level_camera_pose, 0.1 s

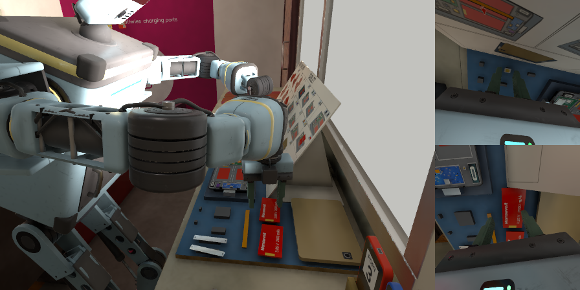R 101 408 572, 0 100 0, 100 0 1, 58. L 138 417 964, 0 100 0, -15 0 -99, 24. Base. Camera 460, -2 40 92, 100 4 0
R525602393500600500600500501058 L534604491500600500485500401024 B500500500

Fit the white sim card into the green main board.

R528604394500600500598500481058
